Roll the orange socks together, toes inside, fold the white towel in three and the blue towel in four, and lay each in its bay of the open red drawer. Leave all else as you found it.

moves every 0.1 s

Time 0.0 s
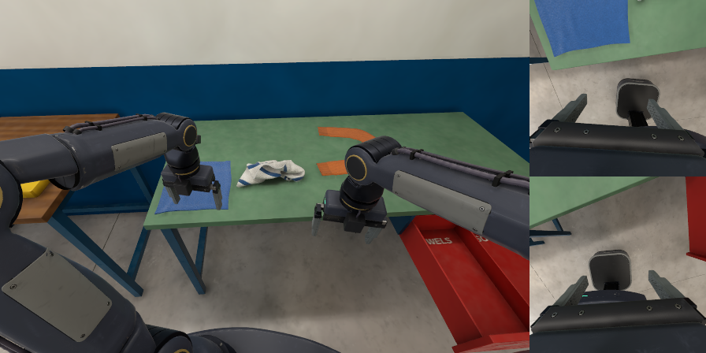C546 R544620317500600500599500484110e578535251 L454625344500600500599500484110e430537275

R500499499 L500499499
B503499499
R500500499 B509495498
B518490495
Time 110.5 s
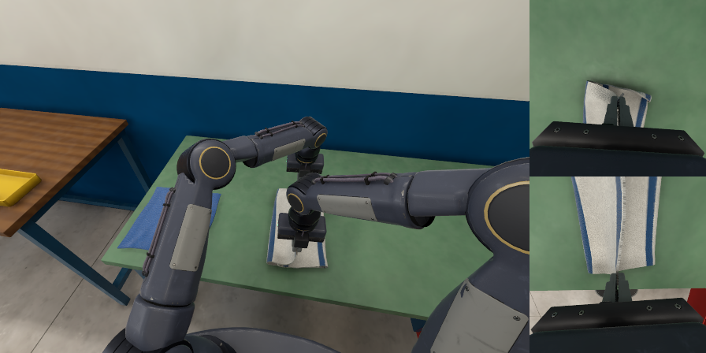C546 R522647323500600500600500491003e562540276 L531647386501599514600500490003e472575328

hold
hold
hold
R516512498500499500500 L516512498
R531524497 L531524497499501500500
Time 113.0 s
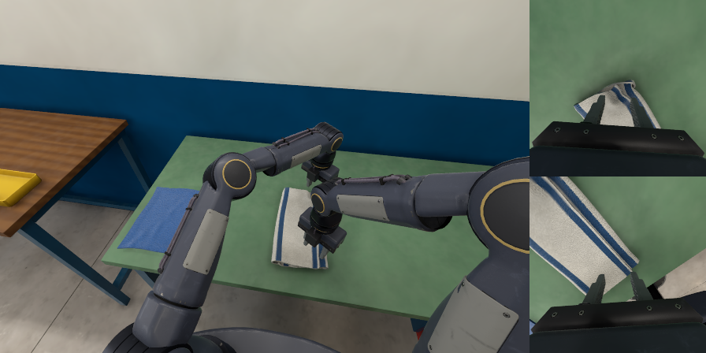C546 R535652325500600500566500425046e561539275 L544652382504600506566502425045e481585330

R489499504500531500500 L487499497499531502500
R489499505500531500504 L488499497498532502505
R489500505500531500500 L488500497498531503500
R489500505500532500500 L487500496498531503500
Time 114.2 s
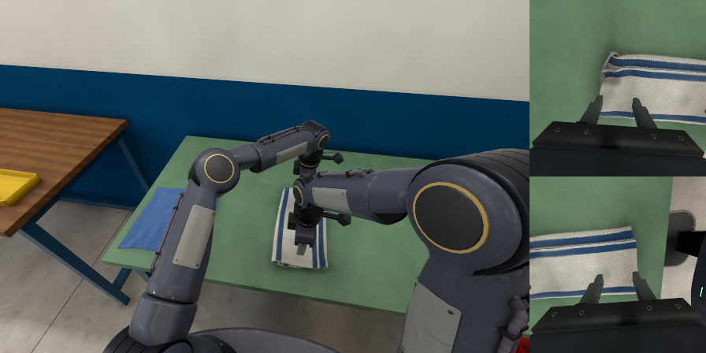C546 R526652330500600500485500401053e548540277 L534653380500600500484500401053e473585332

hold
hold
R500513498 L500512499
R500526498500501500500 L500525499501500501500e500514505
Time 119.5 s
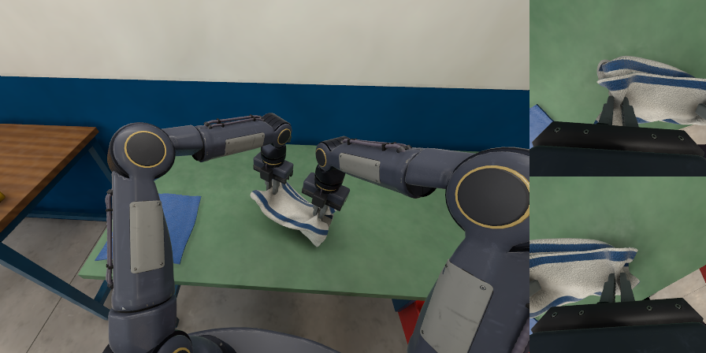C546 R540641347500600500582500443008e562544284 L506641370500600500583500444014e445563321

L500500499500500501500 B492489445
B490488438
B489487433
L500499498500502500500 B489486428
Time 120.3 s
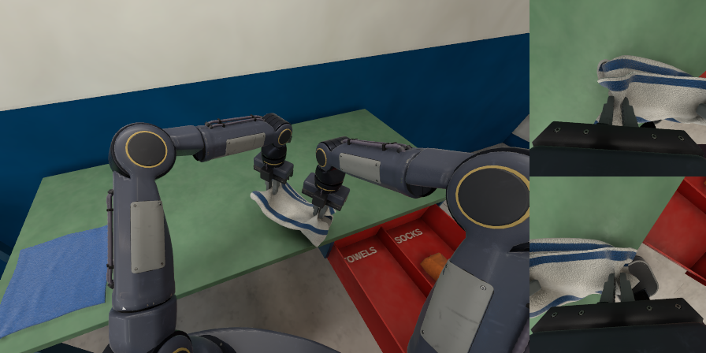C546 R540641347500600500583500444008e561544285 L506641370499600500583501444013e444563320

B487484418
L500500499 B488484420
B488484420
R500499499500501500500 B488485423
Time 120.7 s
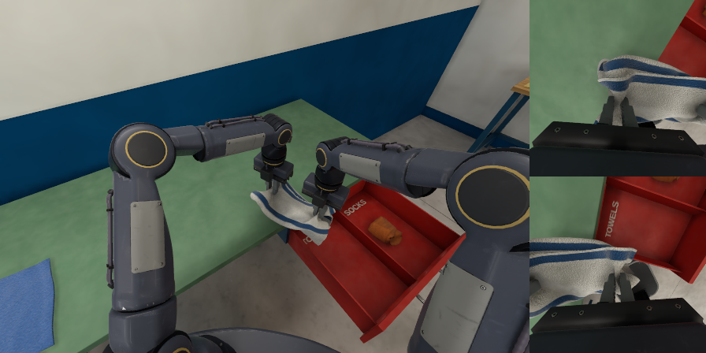C546 R540641347500600500583500444008e561544285 L506641370499600500583501444013e444563320

R500499499 B488486427
B489487433
B491488439
B492489444
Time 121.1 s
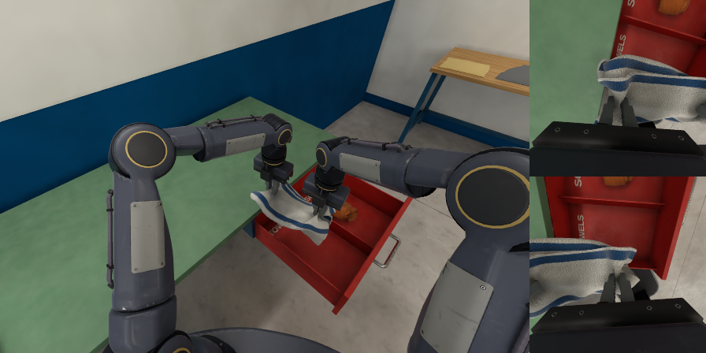C546 R540641347500600500582500443008e562544284 L506641370499600500583501444013e445563321

B493491452
B493492459
B495493467
B496495475
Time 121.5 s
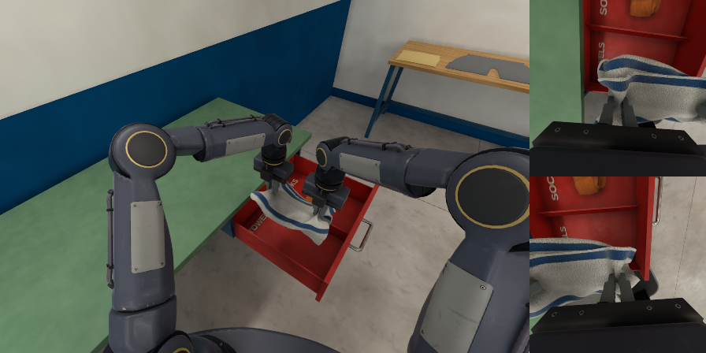C546 R540641347500600500582500443008e564544283 L506641370499600501583501444013e447563322

B498497484
hold
hold
hold
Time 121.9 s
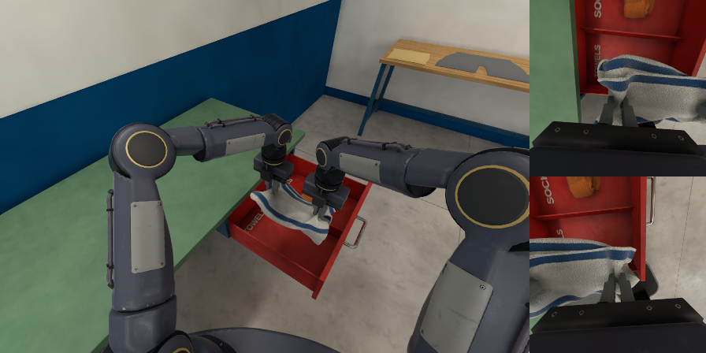C546 R540641347500600500582500443008e564544283 L506641370499600500583501444013e448563321

hold
hold
hold
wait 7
R499515514 L499515514
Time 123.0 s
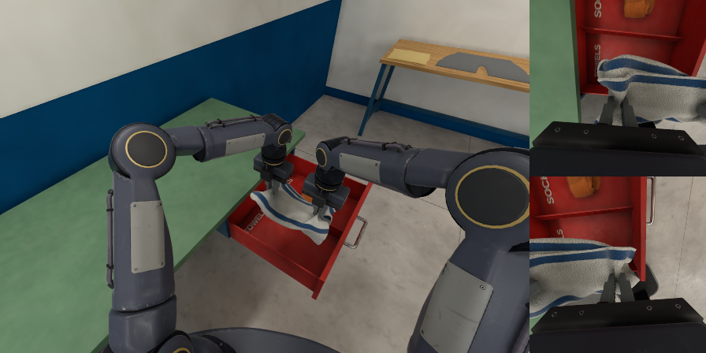C546 R540642348500600500582500443008e564544283 L506641371499600501583501444013e448563322

R499531529 L499531529
R500541530 L499541530
R500543521 L500543521
R499545510 L500545511
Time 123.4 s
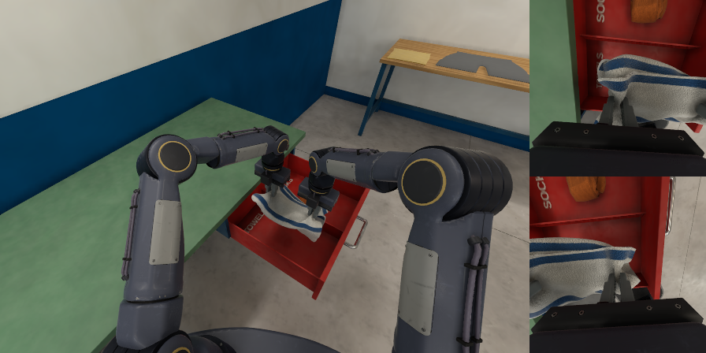C546 R539660359500600500582500443008e560554297 L506660382499600500583501444013e452575329

R499549505 L499549505
R500552501 L500552501e503530513
R500552500 L500552500
R501554499 L500554499
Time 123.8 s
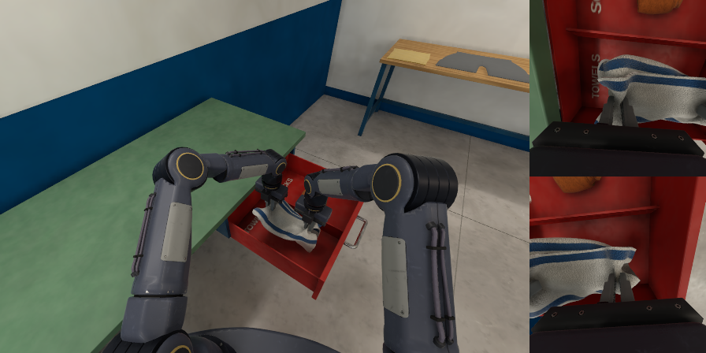C546 R539683360500600500582500443008e557566307 L505683383499600500583501444013e454587335

R500554499 L500554499
R500553499 L500552499
R500551499 L500551499
R500538499 L500538499
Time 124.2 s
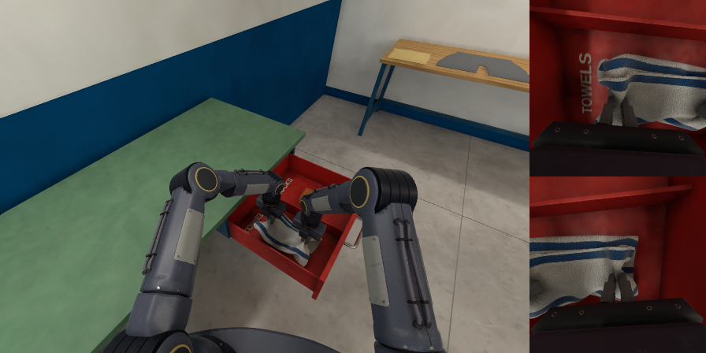C546 R539706360500600500582500443008e554581316 L505706383499600500583501444013e459601338

R500527499 L500527499
R500520499 L500520499e502519502
R501519498500500500508 L499519499500500500510e500521502
R503512498 L498512500500500500503e499514501
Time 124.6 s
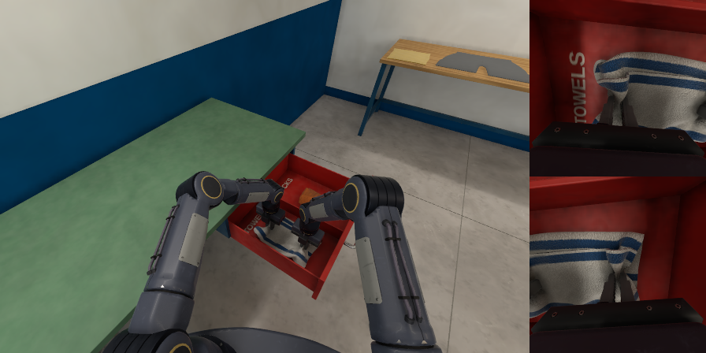C546 R539714360500600500583500444008e553589319 L505715383499600500583501444013e460609339

R505505497500500500524 L496504502500501500519e500505500
R506505495 L494503503e500503500
R506505494500501500540 L493502503500500500535e498504501
R505502495 L495500502e497504501
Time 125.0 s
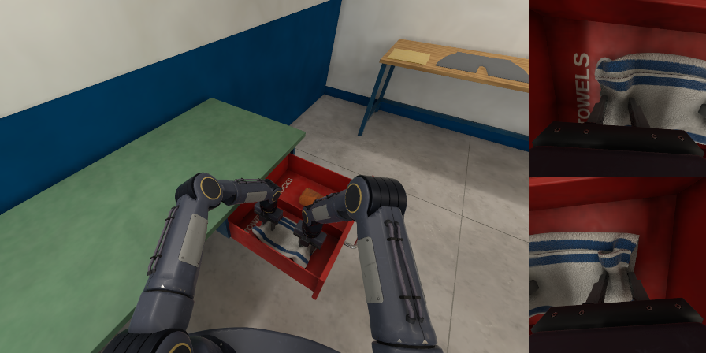C546 R542715358499600500582500443046e555590319 L503715385500600500583500444045e459610339

R505500495 L496499502
L497499501
hold
hold
R500497499 L499497499
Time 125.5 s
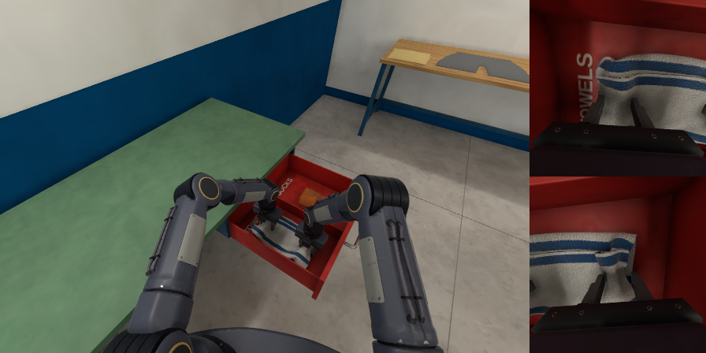C546 R543715357499600500582501443048e556589319 L502715385500600500583500444048e458611339

R500485499 L500484499
R500474499 L500473499
R500480499 L501480499
R500492500 L500493499
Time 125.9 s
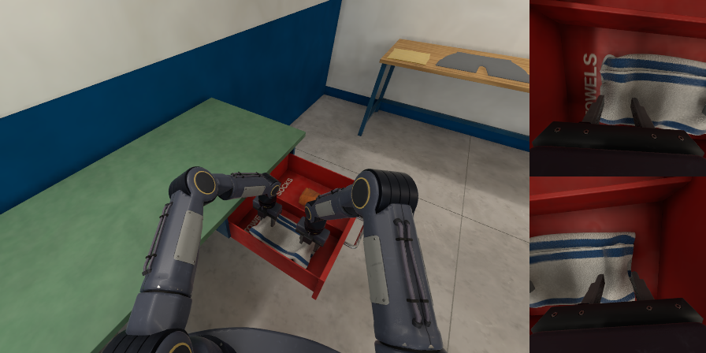C546 R543708358500600500582500443048e556583317 L502708385500600501583501444048e457605339

hold
hold
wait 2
L501499499
hold
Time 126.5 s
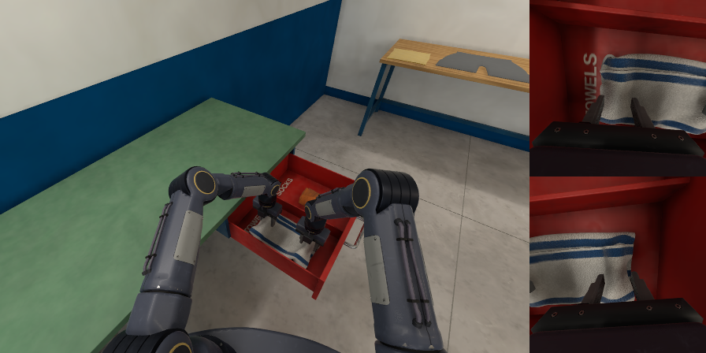C546 R543708358500600500582500443048e556583317 L502708385500600500583500444048e457605339

hold
hold
R495480502 L504480496
R491459504500500499500 L508460493500501501500
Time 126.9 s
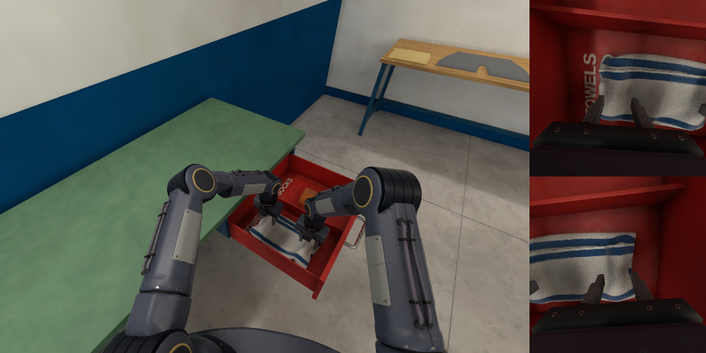C546 R541702358500600500582500443048e556581315 L503702384500600500583500444048e457602338

R491449503 L508449493
R495449502e505470483 L506448495
R498449501 L503448498
R499448500 L501447499e493474491
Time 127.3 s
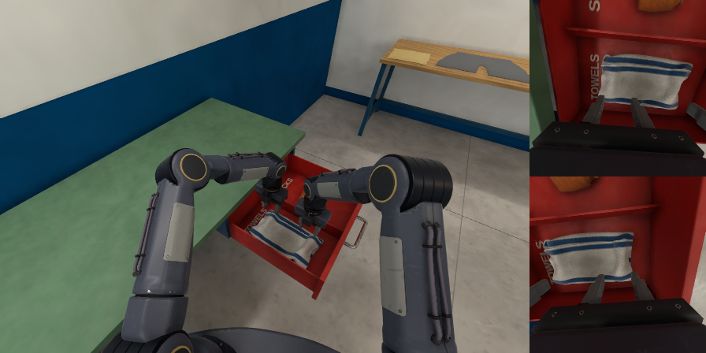C546 R539680359501600500582500443048e557567308 L506680383499600501582501443048e455588335

R499447499 L500447499e493477491
R500447499 L499448499e495478490
R500450500 L500450499e497479490
R498453501500498500500 L498453499e497482491
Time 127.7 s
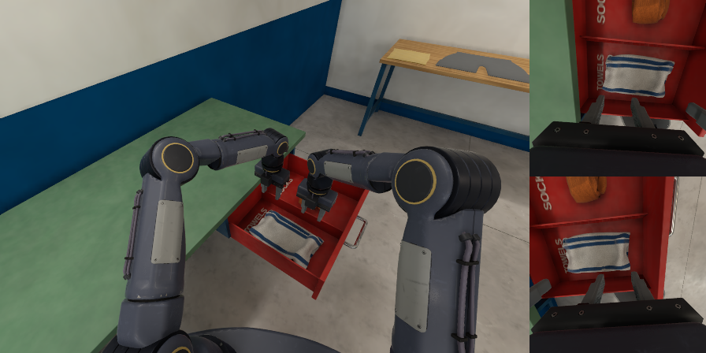C546 R539658360500600500582500443048e559556299 L505658383499600500582501443048e453577330

R495467503500490500500 L492466500500505500500
R492482506500481500497 L486481501500511500500
R491492508500474500500 L482491502500515500500
R491497508500471500500 L480496501500516500497
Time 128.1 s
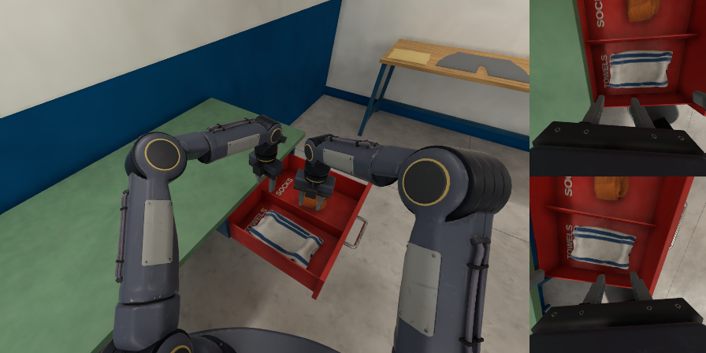C546 R536650363500600500596500471045e560554297 L499650384499600501572501430048e448572328

R491498508500470500500 L478499501500517500500
R489499508500470500500 L478499501500517500500
R489500509500470500500 L479499501500516500500
R489500509500469500500 L478500501500516500500
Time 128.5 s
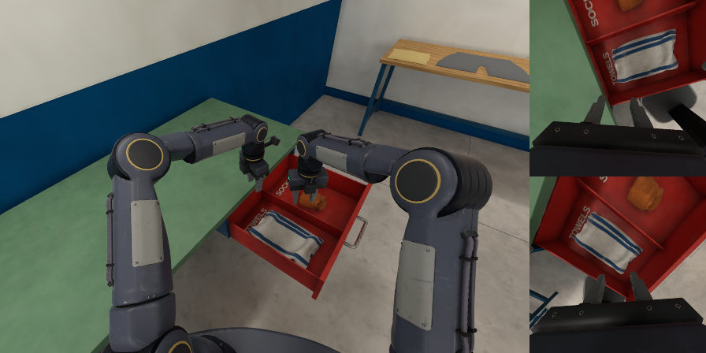C546 R531650367500600500599500517045e561558301 L490650384500600501552501414045e441572326

R490499509500470500497 L478500501500517500500
R490499509500470500500 L478499501500517500497
R489499509501469500500 L478499501500517501500
R489500508501470500500 L479499501500516501500
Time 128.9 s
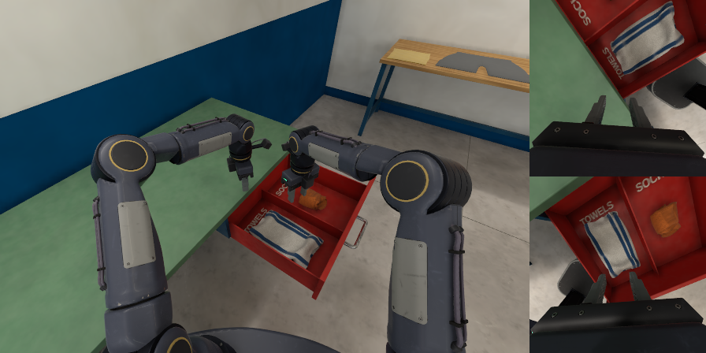C546 R527650371500600500584500555042e560563305 L481650385500600501531501405042e434572325

R489500509500470500500 L478499501500516500500e485505499
R490500509500469500497 L478499501500517500497e484506498
R490499509500469500500 L478499501500517500500
R490499509500470500500 L478499501500517500500
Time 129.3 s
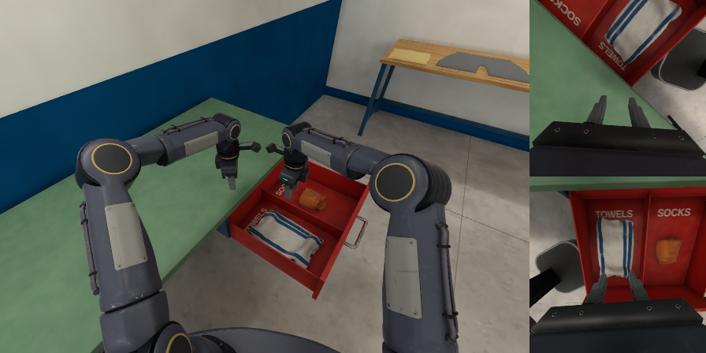C546 R522650375500600500546500589039e558568309 L470650386500600501503501400039e428573323

R489499509500470500500 L478499501500517500500
R489499508500471500500 L480499501500516500500
R494500505501482500500 L487499500500510500500
R498500501501494500500
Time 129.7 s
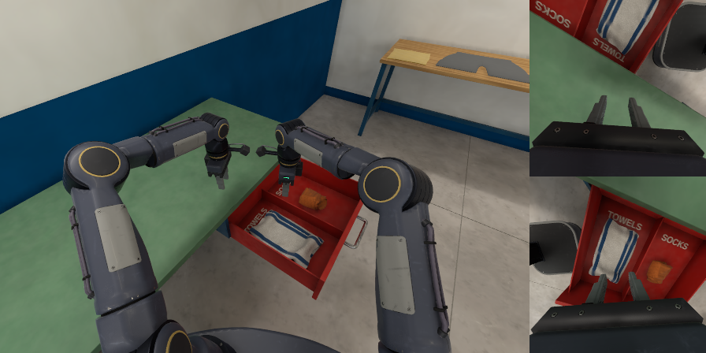C546 R518650379500600500515500599039e556573312 L463650387500600500484500401039e423573321

hold
R501499498500500500500
R501499499
R501499499
B500501502
B499504507
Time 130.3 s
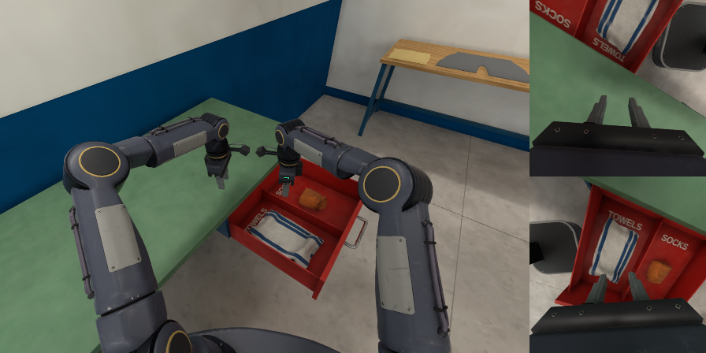C546 R518650379500600500514500599039e556573312 L463650387500600500485500401039e423573321

B498509516
B497515525
L499499499500500500500 B497519534
B496523541
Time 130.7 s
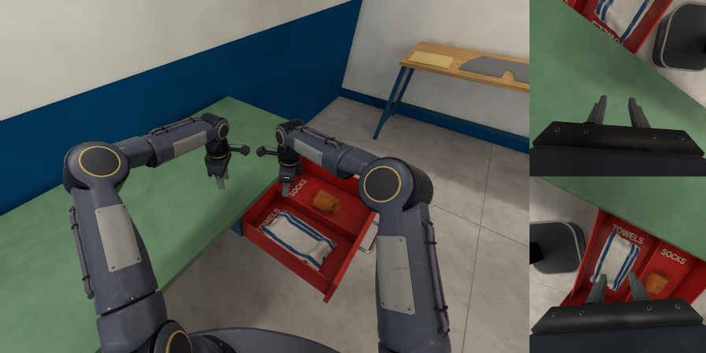C546 R518650378500600500515500599039e556573312 L463650387500600500485500401039e423573321

B495528549
B493532556
L499499499 B492535563
B491538569
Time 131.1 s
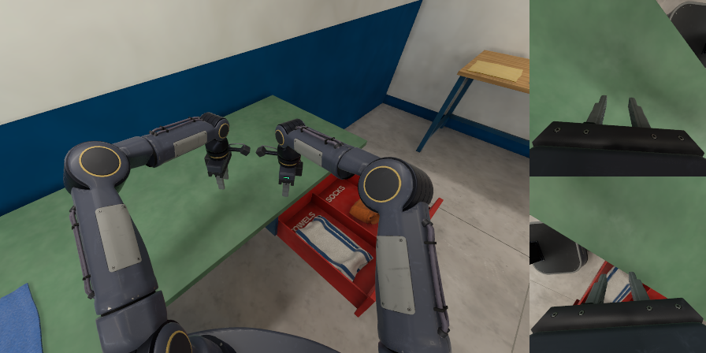C546 R518650378500600500515500599039e555573311 L463650386500600500485500401039e423573321

B491540572
B490543576
B490544579
B490545581
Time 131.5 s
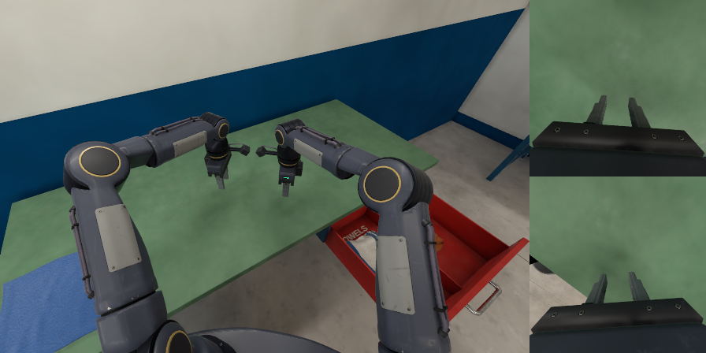C546 R518650378501600500515500599039e556573311 L463650386500600500485500401039e423573321

B489546583
B489546583
B490544580
B490543578
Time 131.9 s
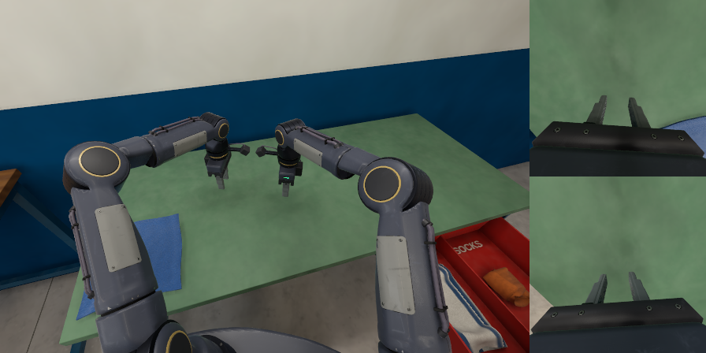C546 R518650378501600500515500599039e556573311 L463650386500600500485500401039e423573321

B490542575
B491540572
B492537567
B493534561
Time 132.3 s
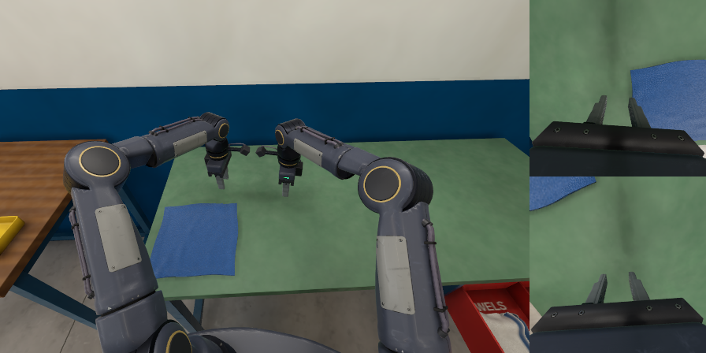C546 R518650378501600500515500599039e556573311 L464650387500600500485500401039e424573321

B493532556
B494527548
B495522540
B497518533
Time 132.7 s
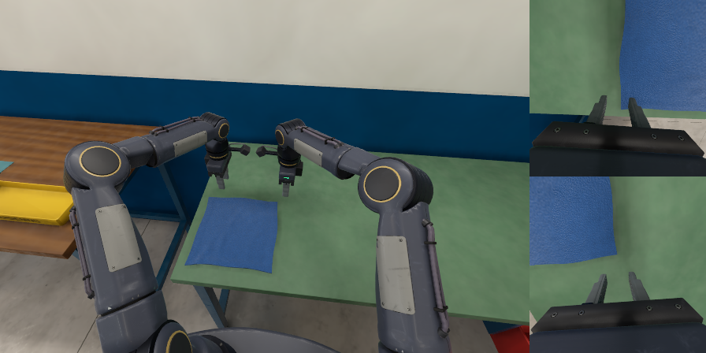C546 R519650378501600500515500599039e556573312 L464650387500600500485500401039e424573321

B498514524
B499509516
hold
hold
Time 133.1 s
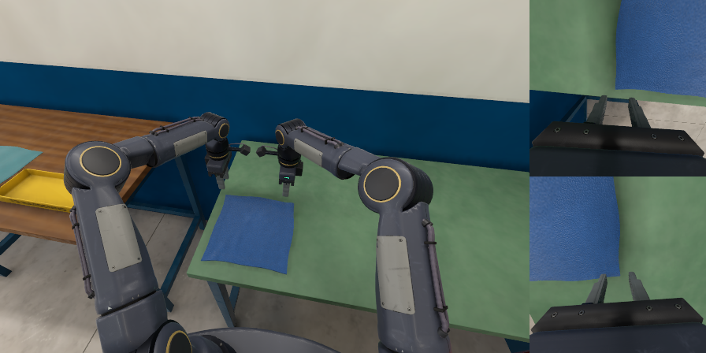C546 R519650378501600500515500599039e557573312 L464650387500600500485500401039e424573321

hold
hold
hold
R503510499500501500500 L503510499
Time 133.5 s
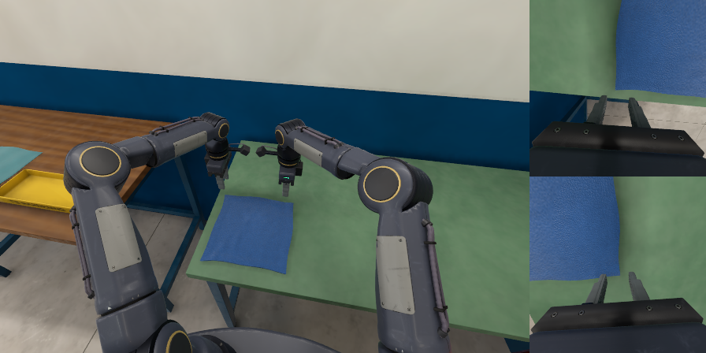C546 R518650379501600500515500599039e556573312 L463650387500600500485500401039e423573321

R507521498 L505520499500501500500
R508526498500501500500 L506526500
R507524499500502501500 L506525500
R507524499 L506524500
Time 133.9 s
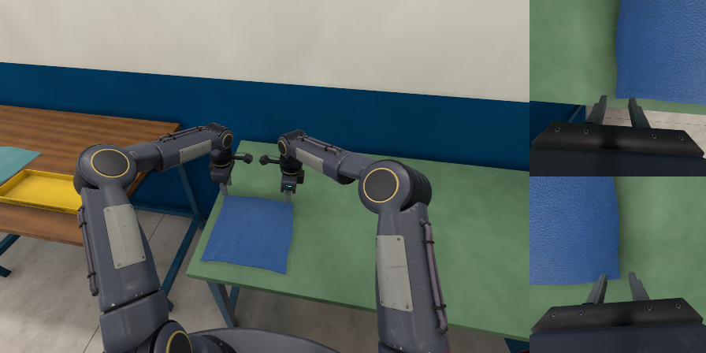C546 R521660378500600500517500599039e557576313 L465660387500600500484500401039e424578324

R507523498 L505523499500501500500
R504518498501501500500 L503518499
R501510499 L502510499
R500504499500500500500 L501505499
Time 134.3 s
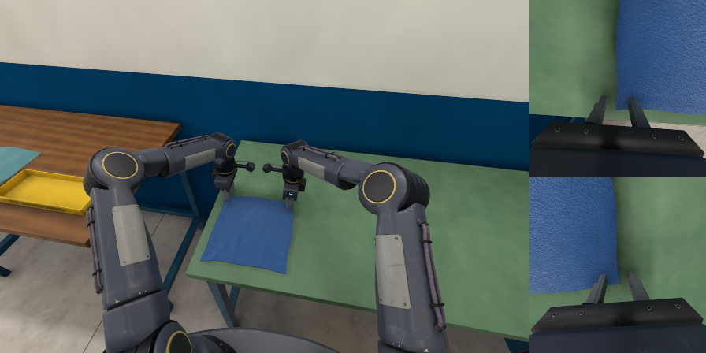C546 R522668378500600500518500598039e558579315 L467668387500600500483500401039e425581327

R500501498500500500486 L500501499500500500487
R500501496 L500501496
R500500494500500500474 L500501494501500500474
R499500494 L499501493
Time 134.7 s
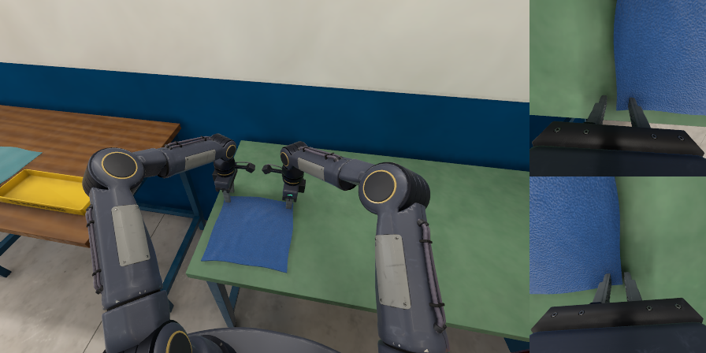C546 R522668377500600500518500598017e559578315 L467668386500600500483500401035e425581326

R499501493500500500492 L499501493500500500466
R499501492500500500493 L499501493
R500501493 L498501493
R500501495
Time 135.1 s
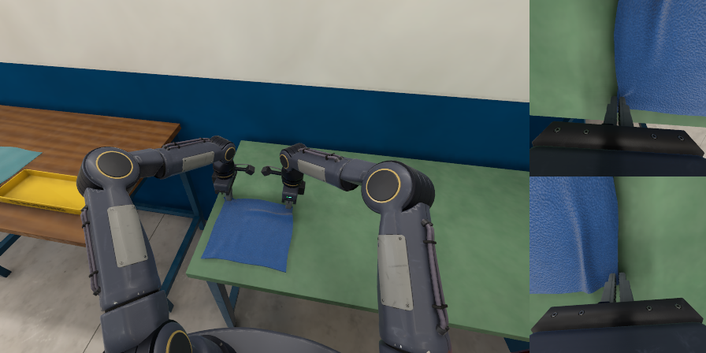C546 R522668375500600500518500598006e559576314 L467668384500600500483500402003e423579325

hold
hold
R501498496500500500490 L498498497
R500483489 L497483490e493491492
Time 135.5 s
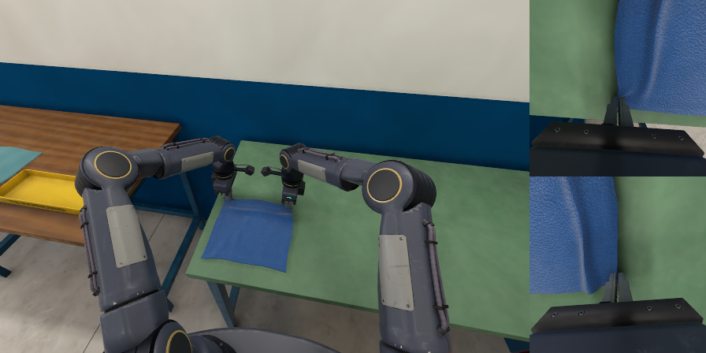C546 R521667374500600501518499598003e559576313 L466668383500600500483500402003e423579325

R498468481 L496466481
R496460474 L495459474
R495461469 L495462469
R495468464 L494468464
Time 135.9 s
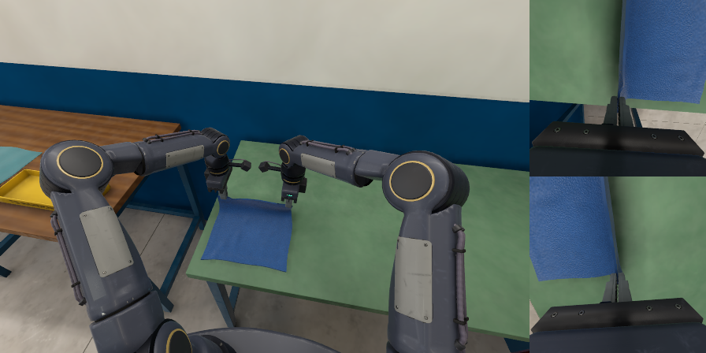C546 R520654366500600501518499598003e562563304 L465655375500600500483500401003e419567315

R494475461 L494474461
R493483459 L493483459
R493492459 L493492459
R493503460 L493503459e491486474
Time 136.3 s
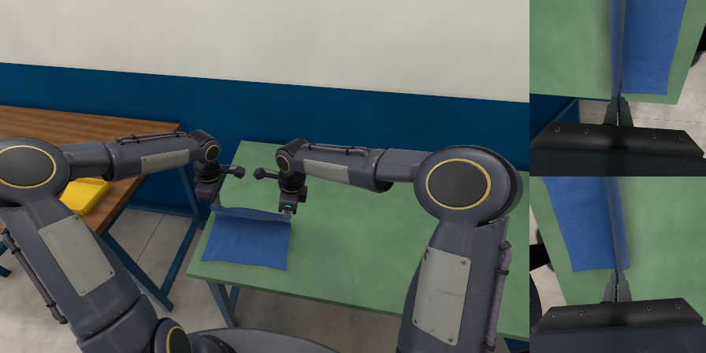C546 R517645350500600501518499598003e564552294 L462645359500600500483500401003e415556301

R493511462 L494510462
R496509476 L496508476
R500503491
L501500499
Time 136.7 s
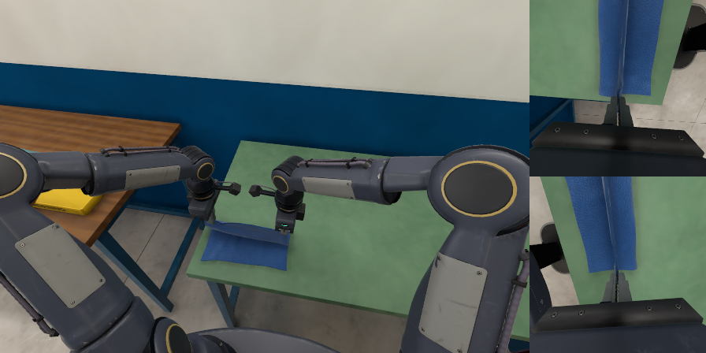C546 R515648337500600501518499598003e565549291 L460648346500600500483500401003e413553295

hold
R500499499
R500501496 L500501496
R497512483 L498511483
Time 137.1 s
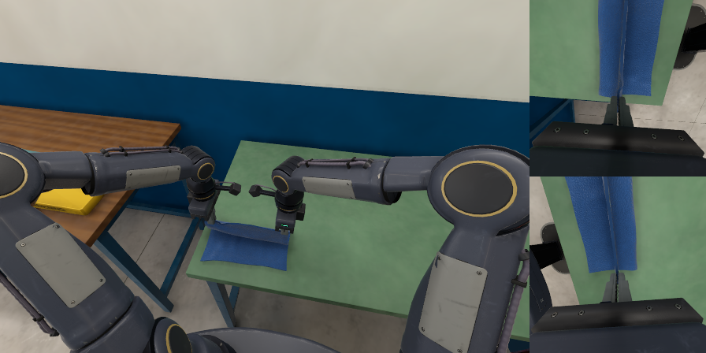C546 R515648337500600500518500598003e564549291 L460649346500600500483500401003e413553295

R495522470 L495522469
R495526468499499500500 L495526468
R496524474 L496525474
R497525479500500500500 L497524480
